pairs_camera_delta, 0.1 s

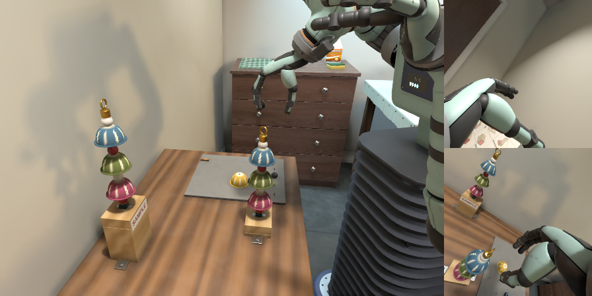R 105 -84 594, 1 89 45, -86 -22 47, 44, tips 12 11 104, 20 68 105, 5 68 106. L 98 -130 275, -98 -9 18, 19 -11 98, 81, tips 13 10 103, 18 -89 104, 3 -90 105. Base. Camera 483, -1 -89 -45

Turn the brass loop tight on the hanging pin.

R: position x=+32 y=-18 z=+24 rotation rx=+0.3 ry=+0.3 rz=-0.3 grip=+1 thumb thumb_x=+0 thumb_y=+0 thumb_z=+0 index index_x=+0 index_y=+0 index_z=+0 middle middle_x=+0 middle_y=+0 middle_z=+0 | L: position x=+0 y=-1 z=+1 rotation rx=-0.1 ry=+0.0 rz=+0.0 thumb thumb_x=+0 thumb_y=+0 thumb_z=+0 middle middle_x=+0 middle_y=+0 middle_z=+0 | base forward=+0 left=+0 turn_left=+0.0
